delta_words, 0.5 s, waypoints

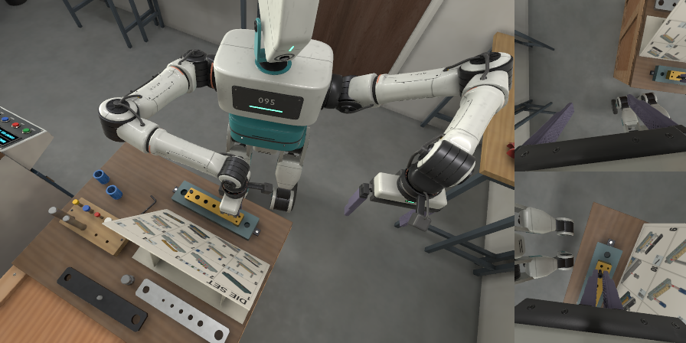R -38 798 293, -1 100 1, -28 1 -96, 12. L 320 613 213, 0 100 0, -98 0 19, 128. Base. Camera 910, 3 88 48, 100 -4 0

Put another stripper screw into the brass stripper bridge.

R right 6 down 12 near 4 tipnear 1 ccw 1 close 12 L right 0 tipaway 0 B500500500
